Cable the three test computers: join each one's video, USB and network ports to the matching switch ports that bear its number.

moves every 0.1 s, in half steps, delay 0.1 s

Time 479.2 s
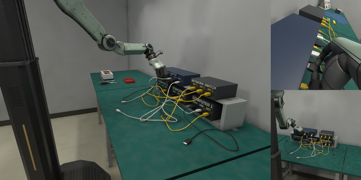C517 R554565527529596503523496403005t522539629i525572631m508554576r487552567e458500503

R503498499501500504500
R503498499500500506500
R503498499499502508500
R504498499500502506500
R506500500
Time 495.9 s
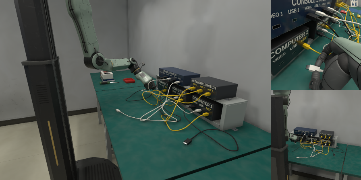C517 R534590540536591521548501413002t521541628i524570631m508554575r486552567e441525484

R544508503499544502500
R540506502500534500500
R533504502500522500500
R526502503499510502500
R516500504499504502500t502510496i502490495
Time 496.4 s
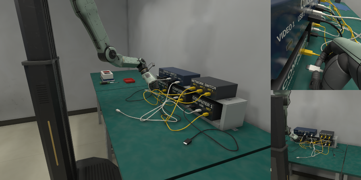C517 R545592541540591508518501402002t521541628i524570631m508554575r486552567e458517503

R506500502t502507498i501493497
Rt502506498i501494497
hold
Rt501507497i501493497
R504500501501502498500t501508497i501492496
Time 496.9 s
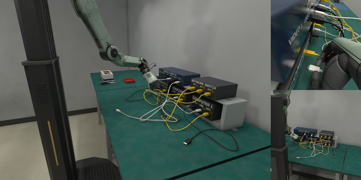C517 R546592541540591507517501401003t522540629i524570631m508554575r486552567e460515505

R508502503501504496500
R509500503
R509498505
R508500503
R508500503
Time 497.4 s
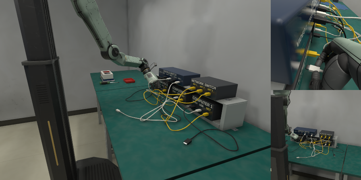C517 R548592542541591507515501401002t521540629i524570631m508554575r486552567e462514507

R509500503
R509500503
Rt502509497
Rt503511496i502490495
Rt503512495i502488494
